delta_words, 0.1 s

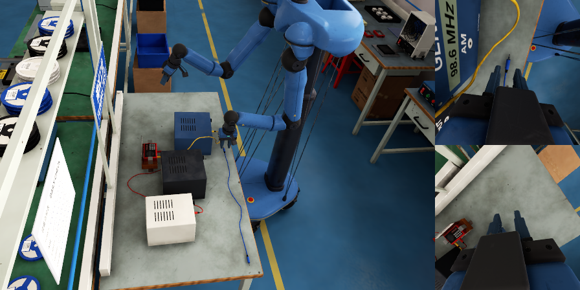R -196 1083 1628, -37 92 13, 35 0 94, 30. L 161 1300 1371, -2 99 14, 99 0 14, 30. Base. Camera 1352, 6 69 72, 100 -9 0

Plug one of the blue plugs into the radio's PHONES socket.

R right 0 L down 19 away 2 tipaway 0 B500500500
